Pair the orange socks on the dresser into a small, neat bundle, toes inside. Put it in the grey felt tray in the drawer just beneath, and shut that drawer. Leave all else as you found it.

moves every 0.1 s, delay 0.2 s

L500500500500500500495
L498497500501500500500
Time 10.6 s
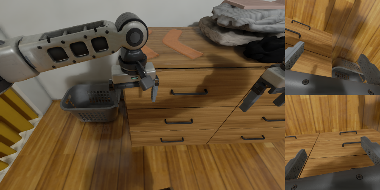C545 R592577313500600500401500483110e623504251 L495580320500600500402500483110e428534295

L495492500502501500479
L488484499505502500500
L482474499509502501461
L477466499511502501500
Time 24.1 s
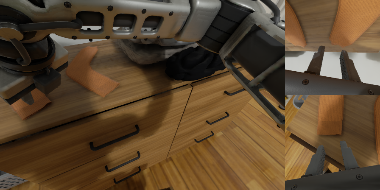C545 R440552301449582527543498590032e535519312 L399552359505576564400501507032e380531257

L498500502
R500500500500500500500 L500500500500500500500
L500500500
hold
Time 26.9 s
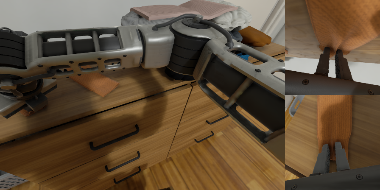C545 R424569308448580530550500586013e523528309 L396569379506573568400500509013e388537270

L498511499498500500495
R500511501499500498500
hold
hold
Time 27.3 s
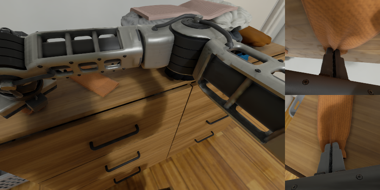C545 R424569308448580530551500586003e522528309 L396569379506573568400500509002e388537270

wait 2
R502505501 L500505500
R504498502 L501498501
R506484504 L504484502
R509469505 L509469504
R515462506500500499500 L515461506
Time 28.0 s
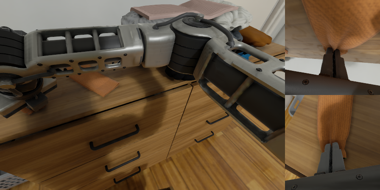C545 R425569308449581530551500586003e523528309 L396569378506574567400500509002e389537270

R521464509499499498500 L519463508
R529467513497499495500 L525467510500499500500
R537471517496498493500 L531471512500498500500
R543479519495498491500 L536478515500497501500e523484518
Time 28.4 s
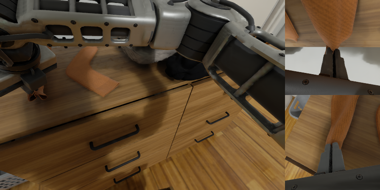C545 R431555311450582529550500587003e528521310 L402554381506574567400500509002e392531274

R546489520495498491500 L540487517e525487517
R545504519495498491500 L540503517500498500500e525495518
R543519518496498492500 L539518517500498500500e524504516
R538530516496498493500 L535530516500498500500
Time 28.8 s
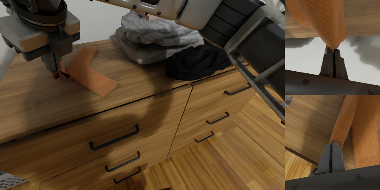C545 R449545318459589522548500588003e540516313 L417545387504574567400500506002e402524282

R533535514497499494500 L531534514
R525535510498499496500 L524534511501499500500
R518532508 L518532508
R512527506 L513527505
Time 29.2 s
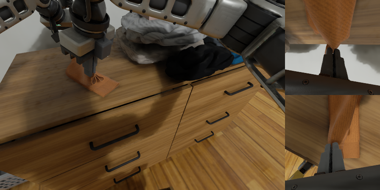C545 R466556325468593516545500589003e553522315 L432555393502575567400500503002e412528289

R508521504 L508522504
R505514502 L505514502
R502508501 L502508501
R501505500 L501504500
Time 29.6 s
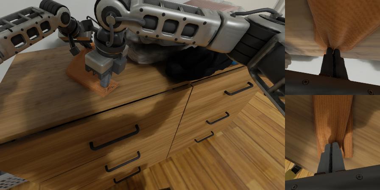C545 R472568328469594515545500589003e559529316 L438567396501574567400500503002e416533291

R501506500 L500505500
hold
hold
R502506499499498498500 L496504495498498499500
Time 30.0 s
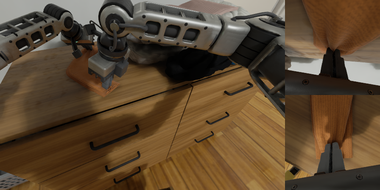C545 R472569328468594516545500589003e560530316 L439569397501574568400500503002e416534291

R504506497499495498500 L491504489498494499500
R507506494499490497500 L482505479497489500500e478496489
R509506491498486497500 L475505470496486500500e472494486
R510506489498484496500 L471505464495483500500
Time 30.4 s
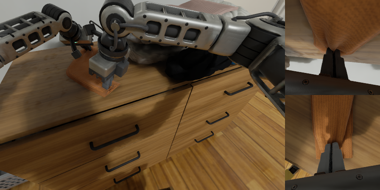C545 R473569328468594515542500591003e561530316 L437569395500574567400501499002e414534290

R509506489498483496500 L470505461495482499500
R507506490499482496500 L471505460495482499500
R506506491499482496500 L471505459495482499500
R505506492499483496500 L473505458495483499500
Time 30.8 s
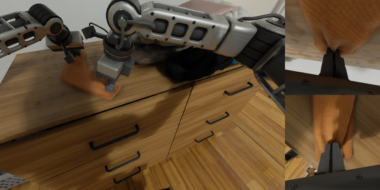C545 R476569324469595507521499598003e564531316 L427569381486576563403501477002e401532283

R503506492498483497500 L474505458496483499500e479497479
R501506492499483497500 L475505457496483499500e480495478
R499506492499484497500 L476505456495483498500
R498506492499485496500 L477505457495484498500
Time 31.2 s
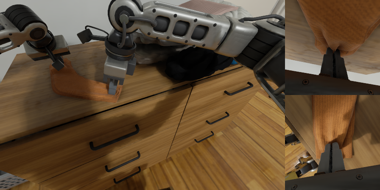C545 R478569321471596500496499600002e564531316 L416569364473579555411501454002e391532274

R497506493499486497500 L480505461496485498500
R497506495499489498500 L485505470497489499500
R498506496499492498500 L490505480497493499500
L495505489
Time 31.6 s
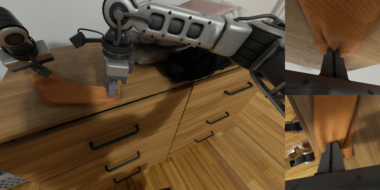C545 R477569319475597495475499597002e561531316 L407569347464582545424501436002e384531265

R499506498 L497505495498498500500
hold
hold
hold
